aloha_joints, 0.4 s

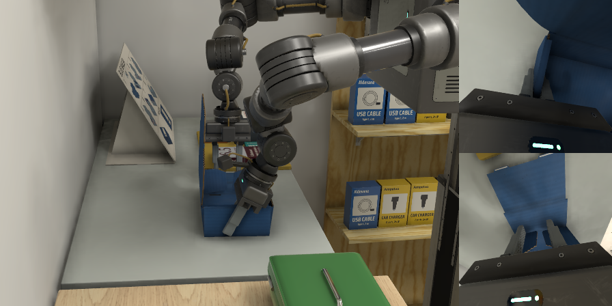R joints 87 20 -112 101 -60 -5 81, 486 -113 932, 1 14 -99, -100 3 0, 44. L joints 84 19 -122 110 -57 -43 -5, 509 153 901, 46 -1 -89, -3 -100 0, 9. Torso joints 847. Camera 644 1407 1515, -10 -94 -33, -99 10 1
[1.473, 0.339, -2.123, 1.928, -1.003, -0.757, -0.086, 0.09, 1.523, 0.346, -1.949, 1.756, -1.053, -0.096, 1.412, 0.40, 0.847]

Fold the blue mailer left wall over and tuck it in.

[1.432, 0.338, -2.149, 1.923, -0.960, -0.856, -0.105, 0.08, 1.526, 0.343, -1.948, 1.751, -1.056, -0.090, 1.412, 0.40, 0.846]
